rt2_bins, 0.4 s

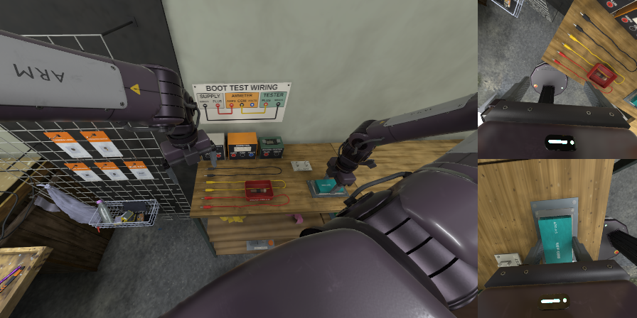R 243 -567 31, 0 0 -100, -88 47 0, 56. L 436 -77 238, 0 0 -100, 0 -100 0, 110. Base. Camera 121 -42 616, 57 -34 -75, -51 -86 0

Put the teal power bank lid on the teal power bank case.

0 128 128 121 128 128 128 155 128 128 128 128 128 128 0 128 128 128
